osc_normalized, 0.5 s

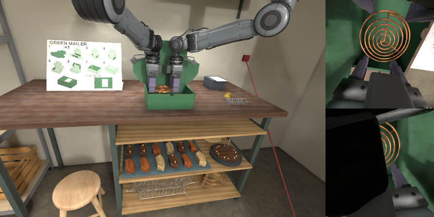R 304 12 87, -1 -1 -100, 100 0 -1, 61. L 304 129 87, 0 1 -100, -100 0 0, 61. Base. Camera -452 206 336, 89 -17 -43, -16 -99 6

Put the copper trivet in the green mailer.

[0.006, 0.000, -0.336, 0.005, -0.001, 0.013, -0.28, 0.007, -0.002, -0.336, -0.003, -0.001, 0.006, -0.28, 0.000, 0.000, 0.000]
